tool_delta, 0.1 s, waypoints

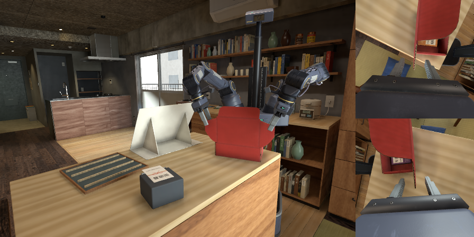R 152 216 1015, 38 92 -9, -45 10 -89, 55. L 420 215 880, -29 92 26, 45 -10 89, 55. Base. Camera 1206, 0 19 98, 100 2 0

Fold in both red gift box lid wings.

R500500500500500501460 L500500500500500500460 B500500500
